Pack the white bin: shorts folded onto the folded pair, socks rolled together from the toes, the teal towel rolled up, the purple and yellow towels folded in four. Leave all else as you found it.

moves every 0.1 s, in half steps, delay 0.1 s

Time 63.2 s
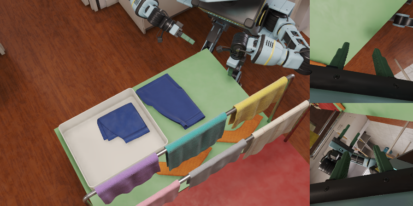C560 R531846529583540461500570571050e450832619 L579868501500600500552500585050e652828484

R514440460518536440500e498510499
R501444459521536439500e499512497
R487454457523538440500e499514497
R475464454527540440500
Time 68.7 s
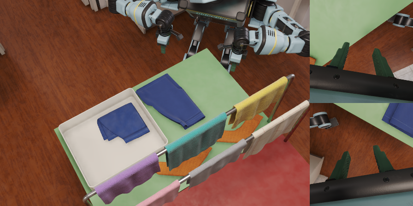C560 R496868536500600500470500405050e434828581 L581868509500600500530500595050e657827510

B505463548
B506463548
B506462549
B506462550
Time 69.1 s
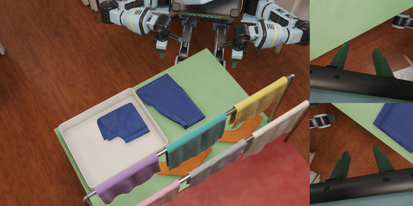C560 R493868528500600500484500401050e426828564 L582868514500600500516500599050e656827526

B506462550
B505462549
B505462548
B505463547
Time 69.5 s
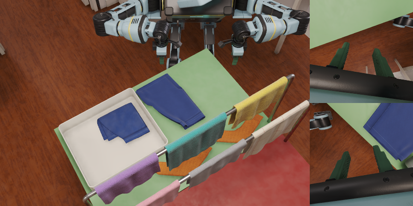C560 R492868520500600500500500400050e420828544 L582868519500600500500500600050e654827543

B505464546
B505465545
B505467543
B505469541
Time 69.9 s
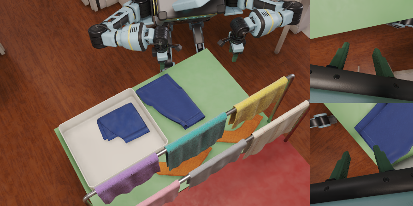C560 R491868512500600500514500401050e417828526 L581868524500600500486500599050e648827558

B504471538
B504473535
B503475532
B503478529
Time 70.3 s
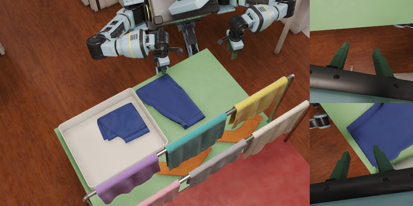C560 R492868505500600500526500403050e416828510 L579868528500600500474500597050e643827569

B502480525
B502483521
B502486518
B501490514
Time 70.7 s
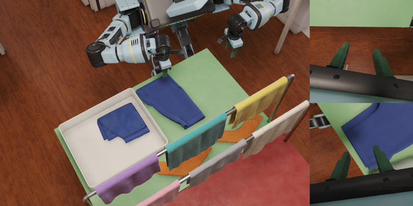C560 R493868500500600500533500406050e417828499 L578868530500600500467500594050e638827577

B501493510
B501496505
B500498502
B501497501
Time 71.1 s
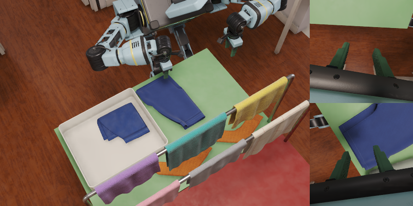C560 R494868499500600500536500407050e418828495 L578868531500600500464500593050e636827579

B502493503
B503488504
B505483506
B507479507
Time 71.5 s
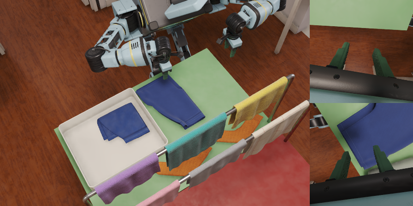C560 R493868497500600500537500407050e416828493 L576868530500600500463500593050e634827579

B508476509
B509473510
B509470511
B510468512
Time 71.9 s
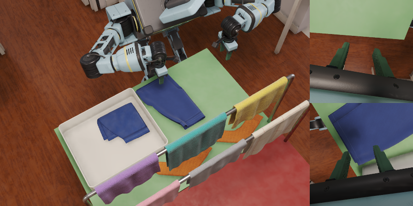C560 R487868490500600500539500408050e411828484 L570868525500600500461500592050e627827575

B511466513
B512465513
B512464513
B512463514
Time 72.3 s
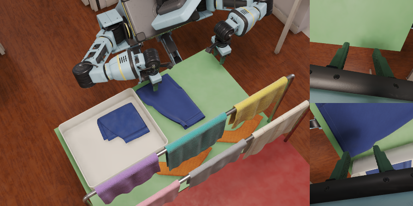C560 R480868480500600500543500410050e404828471 L561868518500600500457500590050e616827570

B512463514
B511464513
B511466512
B511468512
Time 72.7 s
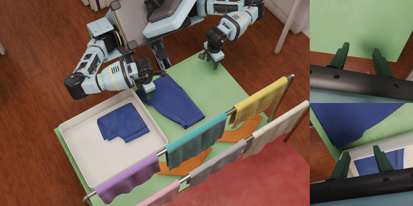C560 R472868468500600500547500412050e397828456 L552868510500600500453500588050e604827565

B510470511
B509473510
B508476509
B506479508
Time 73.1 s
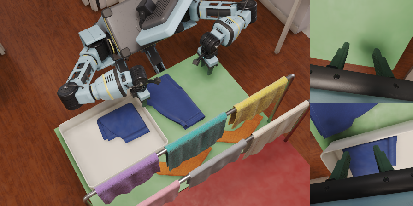C560 R466868458500600500550500413050e392828444 L545868503500600500450500587050e595827559

B505483507
B504487505
B503492503
B501496501
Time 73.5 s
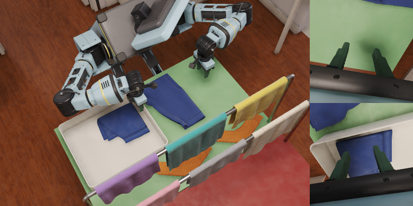C560 R463868452500600500552500414050e389828436 L540868499500600500448500586050e590827556

hold
hold
hold
hold
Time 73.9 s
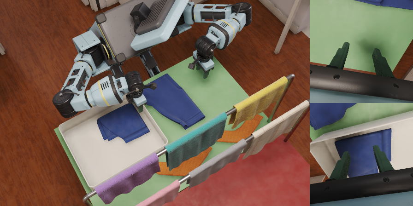C560 R463868452500600500552500414050e388828435 L540868499500600500448500586050e589827556

hold
R512500508 L486502492
R528500515500500500503 L471504481500500500503
R543504522500498500500 L458508472500498500500
R556506527500498500503 L446512465
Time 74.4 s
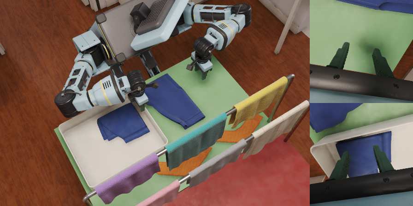C560 R466868454500600500552500414053e392827435 L537868496500600500448500586053e588827552

R561508530 L443518461
R561514530500498500504e567490502 L445524462500498500506e467496441
R559524529 L448530465e470498449
R553534524 L455536469
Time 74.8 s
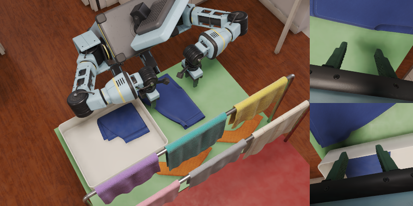C560 R479870460500600500553500415060e406826435 L525872488500600500447500585059e581826539

R538550517 L469550477
R522562510 L482558487
R509568504 L493560497
R502568501500500500503e504528495 L498556499500502500503
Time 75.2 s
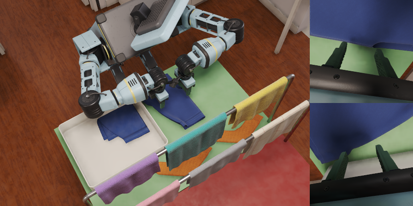C560 R487880464500600500553500415060e416830434 L518882483500600500447500585059e577830531

R500556500e500522496 L500544500
R498540499 L500530500
R498520499 L500516500
R500506500
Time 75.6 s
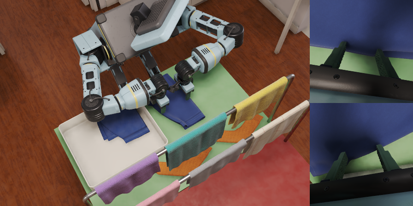C560 R488893464500600500553500415063e417836433 L517892483500600501447500585062e578836530

hold
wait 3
R500500500 L500502500
R500504500 L500504500
R500506500 L500506500
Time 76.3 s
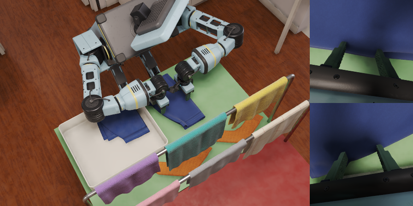C560 R488894464500600500553500415063e417836433 L517893483500600500447500585062e578836530

R500508500 L500506500
R500508500498500499497 L500506500
R500506500498500499509 L499506502
R500506500500500500500 L499506502
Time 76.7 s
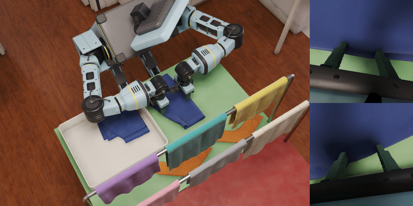C560 R488895464500600500553500415060e417837433 L517894483500600500447500585062e578837530

R500508500 L500508500
hold
hold
R500502500 L502502501
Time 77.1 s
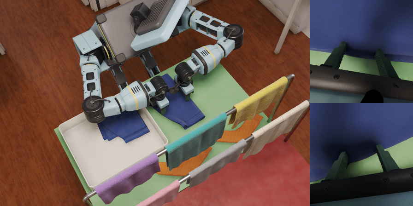C560 R488896464500600500553500415061e417838433 L517895483500600500447500585062e578838530

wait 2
R500502500500500500492 L500504500500500500490
R500504500 L500504500500500500490
R500506500 L500504500
L500504500500500500504
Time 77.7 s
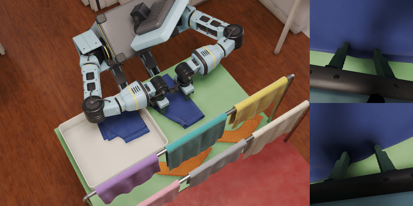C560 R488896465500600500553500415054e417838433 L517896483500600500447500585053e578838530

R500506500 L502506501
hold
R500508500500500500495 L500506500500500500492
hold
R499506497
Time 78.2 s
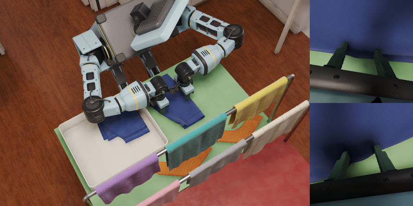C560 R488897465501600500553499415049e417838433 L517896483500600500447500585050e578838530

hold
R499508497499500502494 L501506498500500500496
hold
hold
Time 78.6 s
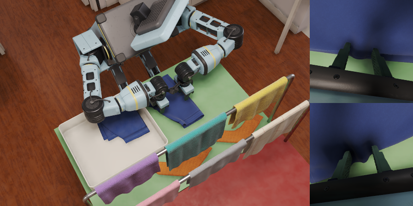C560 R488897464500600500553500415044e417838433 L517896483500600500447500585045e578838530

R500506500
R500508500502500501494 L502506501500500500492
hold
R498506499 L501506498500500500503
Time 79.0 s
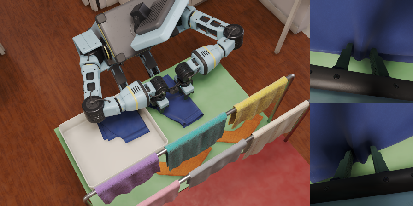C560 R488897465500600500553500415038e417838433 L517896483500600500447500585037e578838530

hold
R499508497499500502494 L500508500500500500490
L500506500500500500490
L500506500500500500495
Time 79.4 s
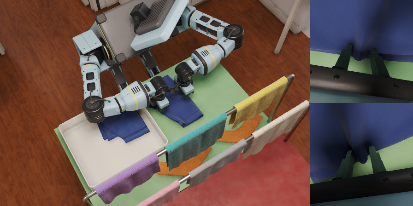C560 R488897464500600500553500415033e417838433 L517896483500600500447500585032e578838530

L503508499500500500504
R498506499500500500493 L503506499500500500494
L500506500500498500490
hold
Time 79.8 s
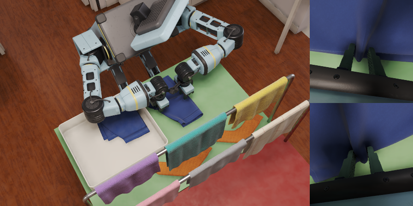C560 R488896464501600500553500415026e417838433 L517896483500600500447500585025e578838530

R500508500 L500506500500500500504
R500508500499500502495 L500508500500500500497
hold
L503506499
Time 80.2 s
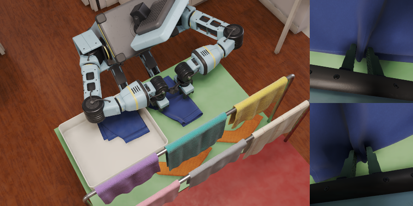C560 R488896465500600500553500415022e417838433 L517896483500600499447501585023e578838530

hold
R499508497500500500493 L500506500502500501492
hold
L500508500
R499506497
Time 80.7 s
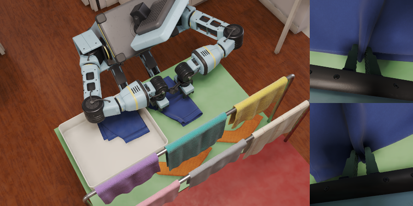C560 R488896465501600500553500415016e417838433 L517896483500600500447500585016e578838530

R499506497499500502494 L502506501500500500494
R499508497
R499508497500500500494 L500508500
R499508497500500500497
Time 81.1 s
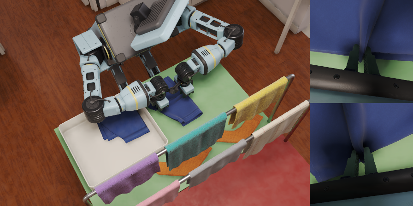C560 R488896465500600500554500416008e417838433 L517896483500600500447500585012e578838530

R499508497499502502495 L500506500500500500494
R498508499499502502495 L502506501500500500494
R498506499499500502495
hold
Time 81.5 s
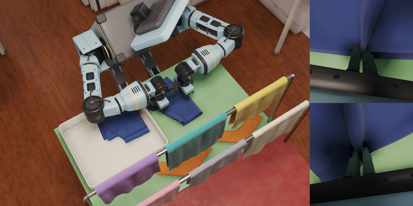C560 R488896465500600500553500415007e417838433 L517896483500600499447501585007e578838530

R499508497
hold
L500508500
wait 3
R498496499 L502496501
R498482499 L502482501
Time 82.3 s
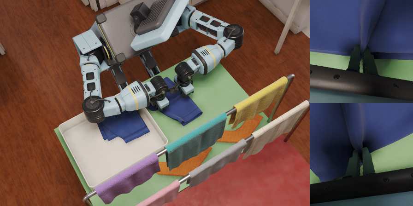C560 R488896465500600500553500415007e417838433 L517896483500600499447501585007e578838530

R501464498500500500500 L503464499502500501500
R501450498 L501450498
R500446500 L500446500
R500446500 L500446500
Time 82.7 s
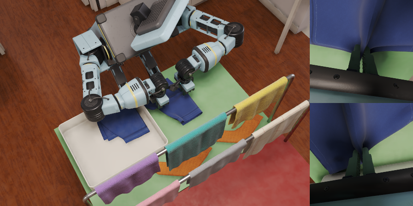C560 R488888464500600500553500415007e417835433 L518887483500600500447500585007e578835530

R500446500e499466506 L501446498e495466506
R500446500e499464508 L500446500
R500446500 L500446500
R500446500 L501448498
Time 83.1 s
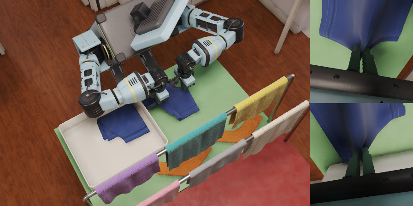C560 R488876464500600500553500415007e416828435 L518875483500600500447500585007e577828531

R500446500 L501446498502500501500
R500448500 L502448501
R500458500 L502458501
R500468500 L500470500
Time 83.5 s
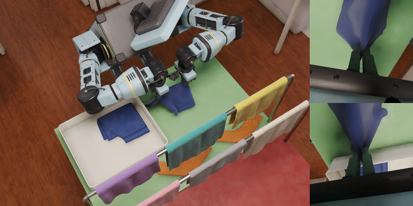C560 R488864464500600500553500415007e416823436 L518864483499600501447499585007e576823532

R500484500 L500486500
hold
hold
L500500500
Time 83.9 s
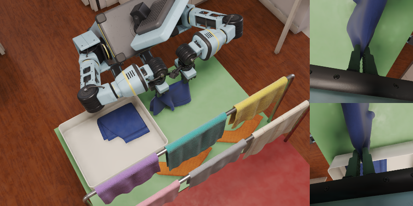C560 R488861464500600500553500415007e417821437 L518861483499600501447499585007e575821532

hold
hold
hold
hold
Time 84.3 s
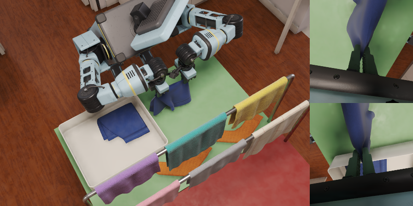C560 R488861464500600500553500415007e417821437 L518861483499600501447499585007e575821532

hold
hold
hold
hold
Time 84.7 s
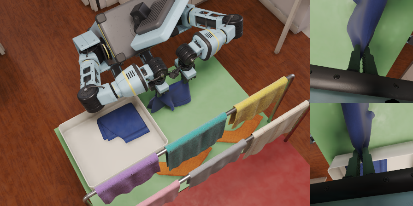C560 R488861464500600500553500415007e417821437 L518861483499600501447499585007e575821532

hold
hold
hold
hold
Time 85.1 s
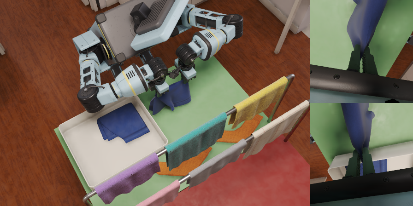C560 R488861464500600500553500415007e417821437 L518861483499600501447499585007e575821532

hold
hold
hold
hold
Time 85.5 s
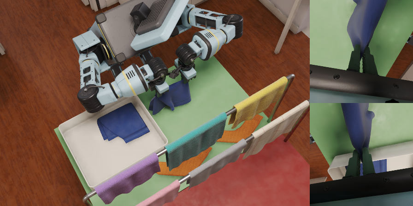C560 R488861464500600500553500415007e417821437 L518861483499600501447499585007e575821532

hold
hold
hold
hold
